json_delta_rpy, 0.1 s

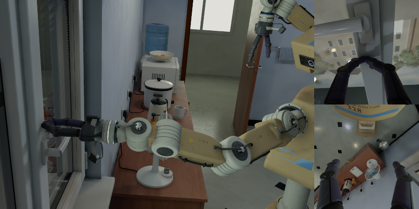R 280 5 1605, 0 0 -100, 0 100 0, 126, tips 0 -74 146, 0 74 147. L 332 940 1522, 75 66 1, -66 74 10, 0, tips 0 1 144, 0 -8 145. Camera -393 1288 1895, 65 -67 -36, -69 -72 7

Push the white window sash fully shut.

{"right": {"position": {"x": 1.5, "y": 2.3, "z": -0.3}, "rotation": {"roll": -0.1, "pitch": 0.0, "yaw": 0.0}}, "left": {"position": {"x": 3.0, "y": -8.2, "z": -3.7}, "rotation": {"roll": -0.4, "pitch": -0.5, "yaw": -0.4}}}
